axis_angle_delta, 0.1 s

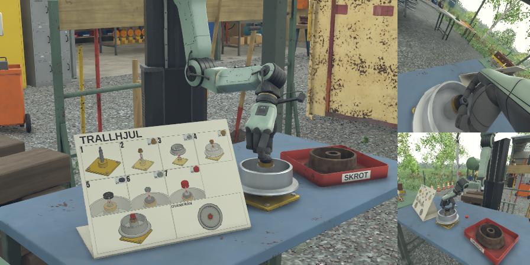R 587 99 124, 3 -1 -100, 77 -64 3, 10, tips 21 35 129, 24 74 131, 8 54 76, -13 51 68. Base. Camera 2029 -529 614, -93 27 -25, 28 96 0

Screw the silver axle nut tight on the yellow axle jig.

position: 0.1 0.0 -0.1; rotation: -0.04 0.02 -1.00 18.5; gripper: 0.0; thumb: 0.3 1.1 -0.6; index: 0.2 -1.0 -0.4; middle: 0.0 0.0 0.0; ring: 0.0 0.0 0.0
base: 0.0 0.0 0.0
